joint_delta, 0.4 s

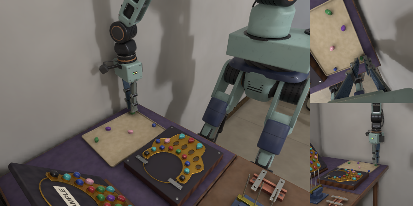R joints 17 56 -28 102 44 34 -62, 413 -303 45, 0 0 -100, -17 -98 0, 19. Torso joints 352. Base. Camera 843 246 494, -60 -59 -54, -69 72 -3

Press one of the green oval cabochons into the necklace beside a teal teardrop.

R502506504498503494500500 B500500500
